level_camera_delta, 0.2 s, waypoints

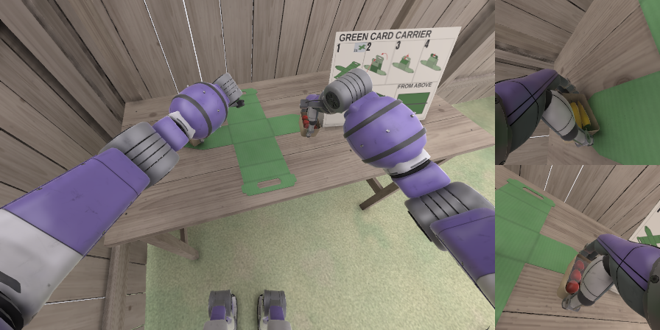R 199 428 444, 0 100 0, 3 0 100, 74, tips 15 3 124, 21 91 126, 4 92 125, -13 92 122. L -193 478 452, -36 86 -37, 71 -1 -71, 79, tips 15 -1 124, 21 -94 126, 4 -97 125, -13 -97 122. Base. Head 0 57. Camera 1307, 0 84 55, 100 0 0

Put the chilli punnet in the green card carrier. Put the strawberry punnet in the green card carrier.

R500500500500500500485t500511500i500494501m500497500r500498500 L500500500500500500499t500501501i500498501m500504500r500507500 B500500500
